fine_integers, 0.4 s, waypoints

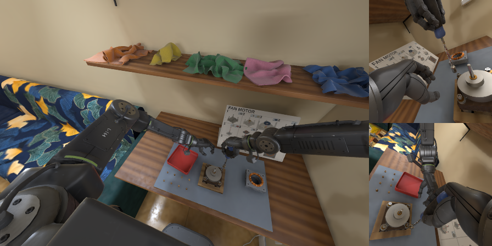R 475 -61 251, -8 5 -100, 50 87 0, 19, tips 10 19 104, 19 49 103, 6 53 106, -9 37 47, -18 35 43. L 520 20 141, -3 -42 -91, -52 78 -35, 26, tips 12 -20 104, 20 -59 106, 5 -58 105, -8 -34 55, -18 -33 50. Base. Camera 132 26 753, 66 23 -71, 33 -94 0
47502,-6110,25126,-7816,-29460,-337,1923,1014,1912,10436,1912,4878,10337,574,5313,10584,-888,3686,4710,-1836,3513,4264,51973,2018,14073,7792,-28247,6146,2578,1221,-2019,10421,1991,-5870,10563,529,-5843,10513,-847,-3377,5543,-1814,-3308,5025,0,0,0

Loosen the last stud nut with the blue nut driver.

47528,-5932,25072,-12046,-27999,-351,466,1023,3114,10135,1913,4886,10336,511,4493,10247,-880,3615,4682,-1798,3515,4264,51974,2097,14074,7791,-28243,6160,2591,1232,-2009,10423,2004,-5891,10482,527,-5860,10489,-849,-3381,5553,-1767,-3280,4948,-3,5,4
